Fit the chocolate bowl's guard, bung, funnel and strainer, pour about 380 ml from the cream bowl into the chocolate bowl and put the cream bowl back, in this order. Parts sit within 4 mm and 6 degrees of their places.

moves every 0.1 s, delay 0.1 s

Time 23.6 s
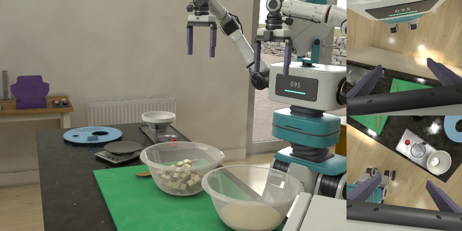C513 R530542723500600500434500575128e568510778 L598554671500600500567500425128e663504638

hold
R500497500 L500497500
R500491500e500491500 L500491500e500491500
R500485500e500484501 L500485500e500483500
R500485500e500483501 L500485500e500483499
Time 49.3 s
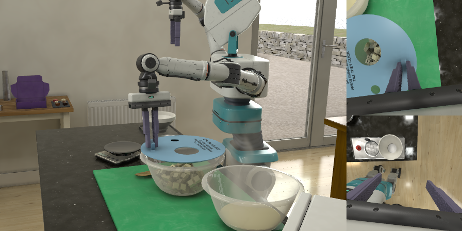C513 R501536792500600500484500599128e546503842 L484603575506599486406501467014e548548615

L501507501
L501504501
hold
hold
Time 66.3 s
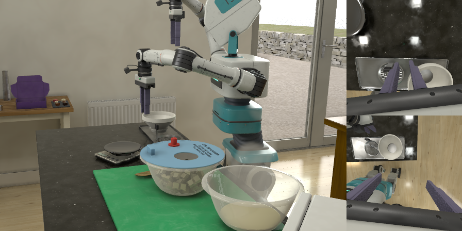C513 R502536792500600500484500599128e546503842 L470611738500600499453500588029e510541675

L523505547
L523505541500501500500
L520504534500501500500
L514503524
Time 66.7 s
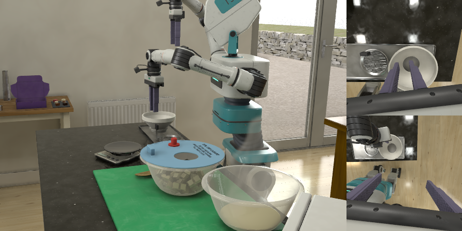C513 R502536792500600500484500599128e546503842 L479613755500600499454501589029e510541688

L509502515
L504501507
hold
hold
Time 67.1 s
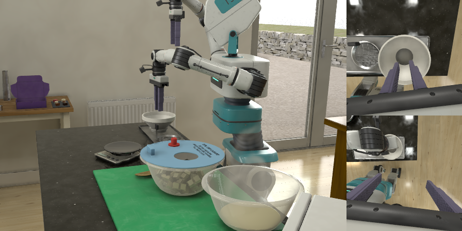C513 R502536792500600500484500599128e546503842 L482614761500600500454500589029e510542692

L500506499
L500513500
L500522500
L500529500500501500500
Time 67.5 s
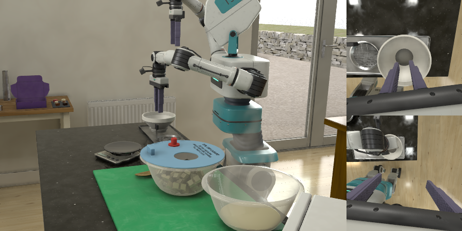C513 R502536792500600500484500599128e546503842 L482618761500600500455500589029e509544691

L500532500
L500533500
L500529500
L500524499
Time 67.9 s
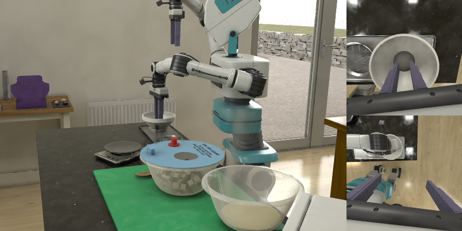C513 R501536792500600500484500599128e546503842 L482632761500600500455500589029e508551692

L500516499
L500509500
L500504501
hold
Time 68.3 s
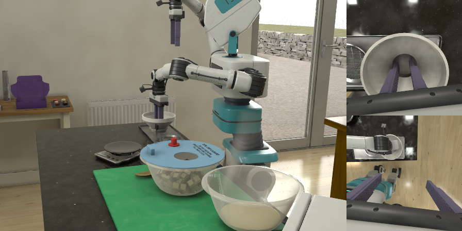C513 R502536792500600500484500599128e546503842 L482638761500600500455500589029e507554692

hold
L500501499500500500523
L500502499
hold
hold
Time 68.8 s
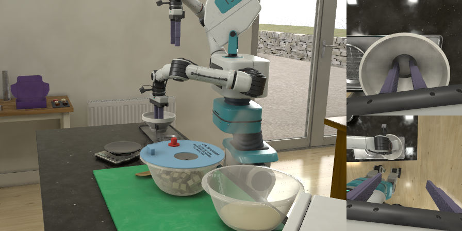C513 R501536792500600500484500599128e546503842 L482639761500600500455500589046e507554692

hold
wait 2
L500496500
L499491499
L496485495
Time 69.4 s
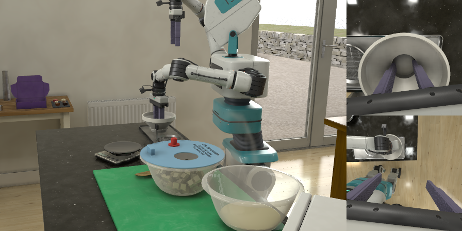C513 R501536792500600500484500599128e546503842 L482638761500600500455500589046e508553692

L493480488
L487478478
L482478469500501500500
L480480462
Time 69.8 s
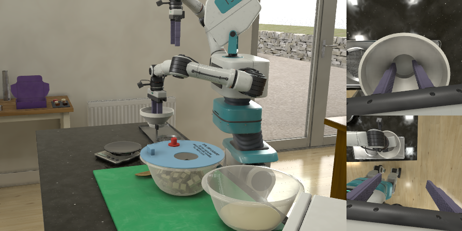C513 R502536792500600500484500599128e546503842 L478629753500600500455500590046e508548684

L479481457500501500500
L480482455500501500500
L482482454500501500500
L484483453500501500500
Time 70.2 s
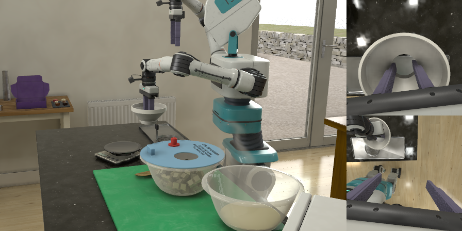C513 R501536792500600500484500599128e546503842 L468620731500600501457499590046e510545668

L486485451499501500500
L488487450499501500500
L490488449499501500500
L492490449500501500500
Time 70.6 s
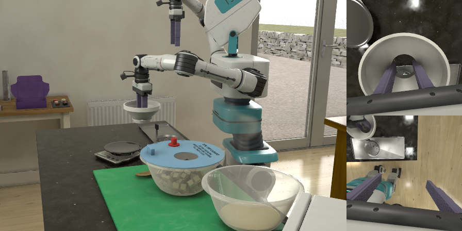C513 R501536792500600500484500599128e546503842 L464614712500600500459500591046e515543654

L494491448500501500500
L497491448
L500490448499501500500
L503490448499502500500e520496472
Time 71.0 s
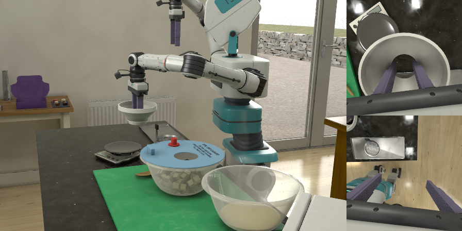C513 R501536792500600500484500599128e546503842 L462610686500600501460499592046e522543640

L505491448e521497473
L507491449500501500500e522499474
L509490449500501500500
L512490450
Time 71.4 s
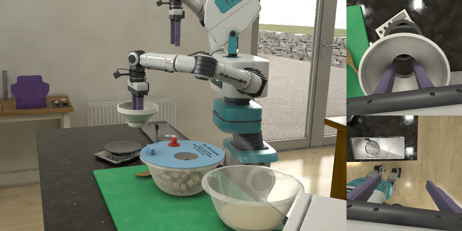C513 R501536792500600500484500599128e546503842 L465606666499600501462499593046e533543627

L515491450499501500500
L517490451499502500500
L520490452
L522490453500501499500
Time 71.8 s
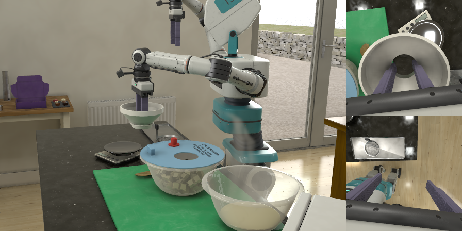C513 R501536792500600500484500599128e546503842 L474601641499600501464499593046e545545617

L524491454
L526491456499501500500
L527491458499501500500e531504486
L525493465e524502490
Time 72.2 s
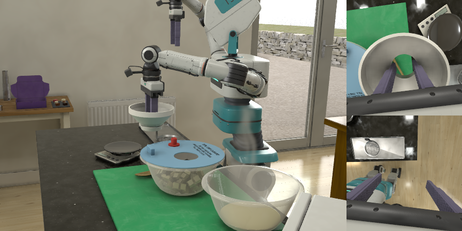C513 R501536792500600500484500599128e546503842 L484598623499600500466499594046e558547610

L520496473500501499500
L513499482
L507501490
L503501496499500500500
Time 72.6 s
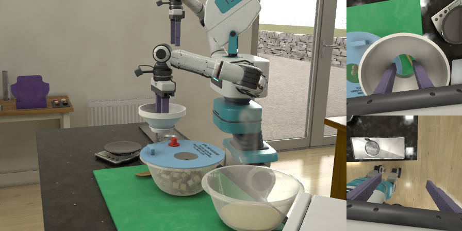C513 R502536792500600500484500599128e546503842 L492596613500600501467499594046e565549608

hold
hold
hold
hold
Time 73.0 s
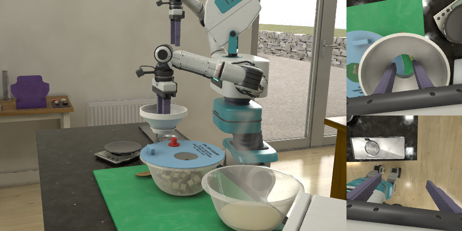C513 R501536792500600500484500599128e546503842 L492597612499600500467500594046e565549608

L499498494500500500512
L497497486
L494498474
L492499463
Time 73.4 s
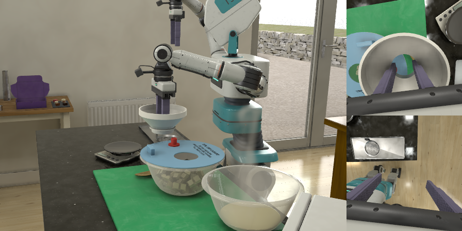C513 R502536792500600500484500599128e546503842 L490596604500600500467500594046e563549609

L495500458
L499500457
L506501458
L512502460
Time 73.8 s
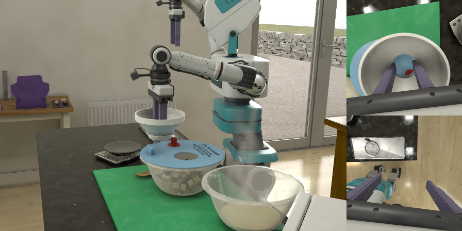C513 R501536792500600500484500599128e546503842 L492596585500600501467499594047e560548610

L521504464499500500500
L529506471
L535508479
L536510486
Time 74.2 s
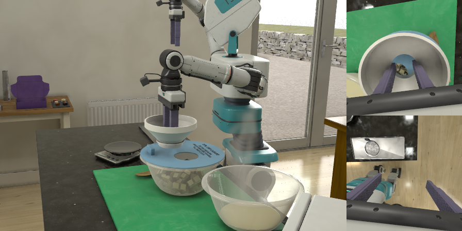C513 R502536792500600500484500599128e546503842 L505599574500600500467500594047e568552607

L528514492
L517516496
L508516498500500499500
L502514499
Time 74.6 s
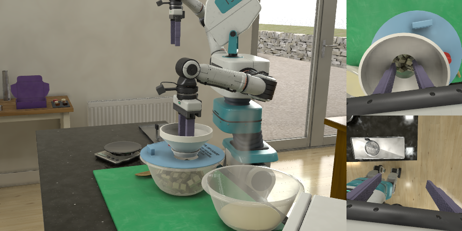C513 R502536792500600500484500599128e546503842 L512605572500600500467500594047e577557605

L500512501
L500511501
L500509500
L500511500
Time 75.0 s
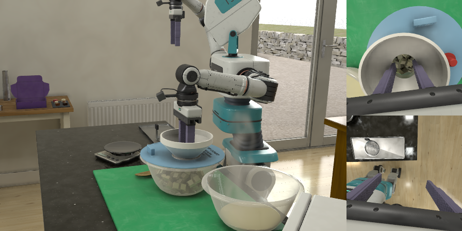C513 R502536792500600500483500599128e546503842 L512609572500600500467500594047e577558604

L500515499
L501518499
L501520499
L501521499
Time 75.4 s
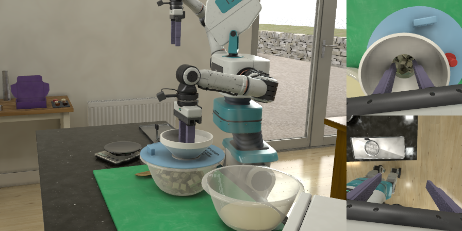C513 R502536793500600500484500599128e546503842 L512609572500600500467500594047e577558604

hold
L501518500
L501513500
L501507500
L501503500e502497500
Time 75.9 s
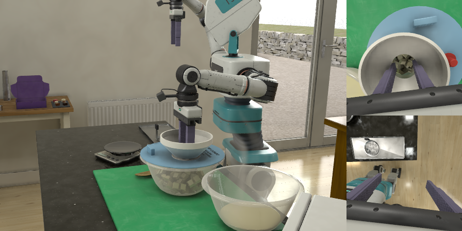C513 R502536793500600500484500599128e546503842 L512609572500600500467500594047e577558604

L501500500
hold
hold
L500500500
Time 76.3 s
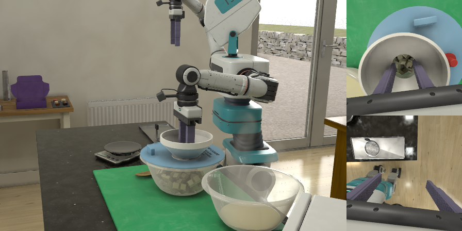C513 R502536792500600500484500599128e546503842 L512609572500600500467500594047e578557605

L500499500500500499505
L500497500
L500496500
L500495500
L500495500
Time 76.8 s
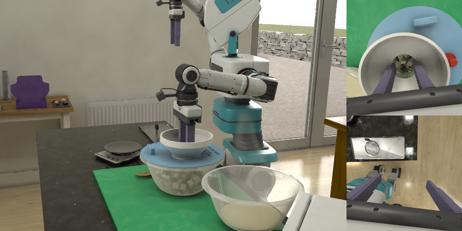C513 R501536792500600500484500599128e546503842 L512608572501600500467501594047e577557605

L500496500
hold
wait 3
L500500501
L500501501
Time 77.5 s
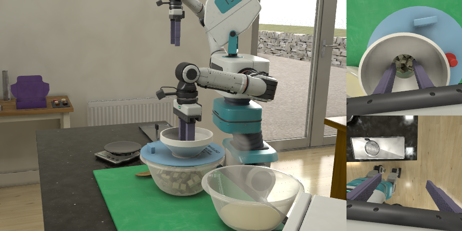C513 R501536792500600500484500599128e546503842 L512607572501600500467501594047e577556605

L500503500501500500500
L500503500
L500502501
L500501501
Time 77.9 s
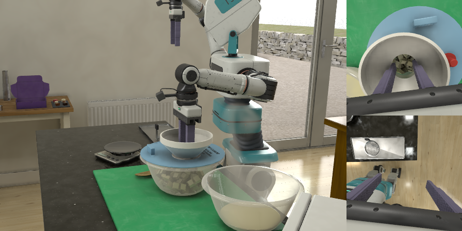C513 R501536792500600500484500599128e546503842 L512609572501600500467500594047e577557605

hold
L500500500
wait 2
L500500500500500500496
hold
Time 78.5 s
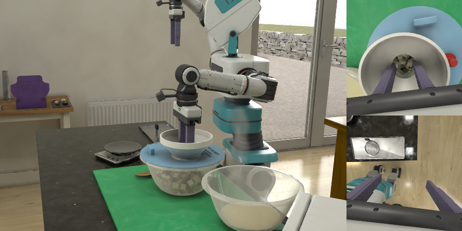C513 R501536792500600500484500599128e546503842 L512609572500600500467500594047e577557605

hold
hold
hold
hold
hold
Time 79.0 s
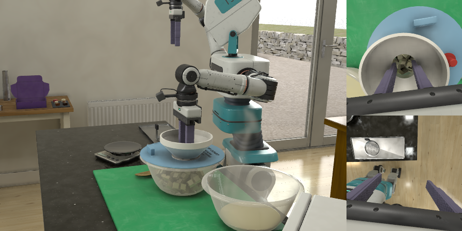C513 R502536792500600500484500599128e546503842 L512609572500600500467500594043e577557605

hold
L500496500500500500497
L500490500
L500482500
L500476500
L500469501
